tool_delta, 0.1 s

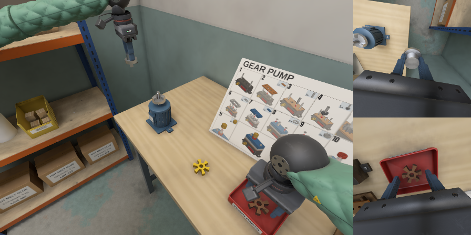R 218 482 178, 0 100 0, -62 0 79, 68. L -199 284 684, 0 100 0, -51 0 86, 33. Camera 520, -2 68 73, 100 2 0

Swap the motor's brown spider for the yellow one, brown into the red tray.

R504514471500500505505 L500500499500500500467
